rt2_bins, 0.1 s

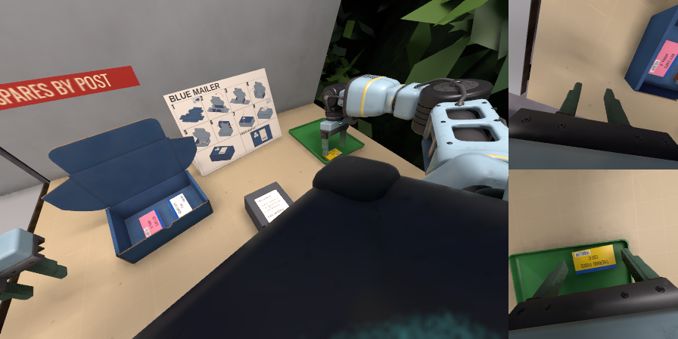R 350 -652 44, -37 5 -93, 12 99 0, 94. L 450 218 132, -1 1 -100, 0 -100 -1, 40. Base. Head -40 48. Camera 151 -51 509, 51 -43 -74, -64 -77 0

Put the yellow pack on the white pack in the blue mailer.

0 128 128 124 128 128 128 38 128 128 128 128 128 128 163 128 128 128 128 128
